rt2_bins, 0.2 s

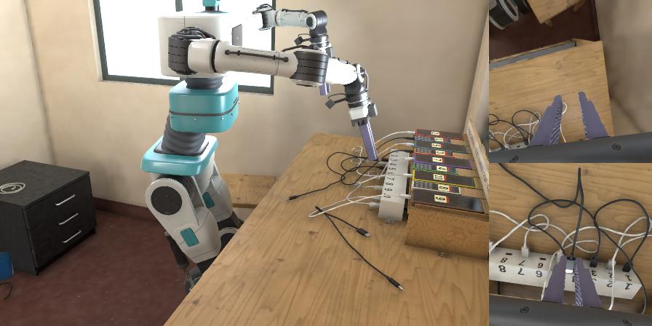R 576 -25 84, 33 -9 -94, 24 97 -1, 15. L 435 306 213, 18 0 -98, 33 94 6, 30. Base. Camera 338 -1314 557, -12 92 -37, 99 13 0

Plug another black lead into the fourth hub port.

0 134 136 109 128 128 128 255 128 128 128 128 128 128 196 128 128 128
